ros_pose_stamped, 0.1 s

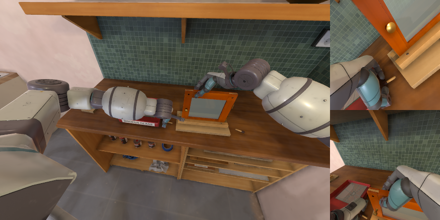R 660 67 240, -14 56 -82, 97 25 1, 17, tips 21 37 154, 30 75 156, 6 75 155. L 599 223 6, -3 15 -99, -98 -18 0, 14, tips 24 -34 133, 26 -82 135, 9 -54 93. Base. Head 22 43. Camera 114 31 605, 67 27 -69, 37 -93 0
right_pose: {position: {x: 0.6603, y: 0.0667, z: 0.2398}, orientation: {x: -0.583, y: -0.755, z: -0.186, w: 0.236}}
right_gripper: {position: 0.0173}
right_thumb: {thumb_x: 0.0215, thumb_y: 0.0374, thumb_z: 0.1540}
right_index: {index_x: 0.0296, index_y: 0.0749, index_z: 0.1557}
right_middle: {middle_x: 0.0056, middle_y: 0.0753, middle_z: 0.1549}
left_pose: {position: {x: 0.5987, y: 0.2228, z: 0.0057}, orientation: {x: -0.766, y: 0.638, z: 0.060, w: 0.050}}
left_gripper: {position: 0.0141}
left_thumb: {thumb_x: 0.0242, thumb_y: -0.0337, thumb_z: 0.1332}
left_index: {index_x: 0.0259, index_y: -0.0823, index_z: 0.1350}
left_middle: {middle_x: 0.0089, middle_y: -0.0542, middle_z: 0.0931}
base: {forward: 0.0000, left: 0.0000, turn_left: 0.000}
head: {pan: 0.381, tilt: 0.756}

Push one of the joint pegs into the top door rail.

right_pose: {position: {x: 0.6595, y: 0.0669, z: 0.2395}, orientation: {x: -0.583, y: -0.755, z: -0.186, w: 0.236}}
right_gripper: {position: 0.0013}
right_thumb: {thumb_x: 0.0225, thumb_y: 0.0494, thumb_z: 0.1510}
right_index: {index_x: 0.0296, index_y: 0.0649, index_z: 0.1526}
right_middle: {middle_x: 0.0056, middle_y: 0.0723, middle_z: 0.1539}
left_pose: {position: {x: 0.5988, y: 0.2229, z: 0.0007}, orientation: {x: -0.766, y: 0.637, z: 0.058, w: 0.052}}
left_gripper: {position: 0.0142}
left_thumb: {thumb_x: 0.0243, thumb_y: -0.0335, thumb_z: 0.1333}
left_index: {index_x: 0.0259, index_y: -0.0825, index_z: 0.1350}
left_middle: {middle_x: 0.0089, middle_y: -0.0542, middle_z: 0.0932}
base: {forward: 0.0000, left: 0.0002, turn_left: 0.000}
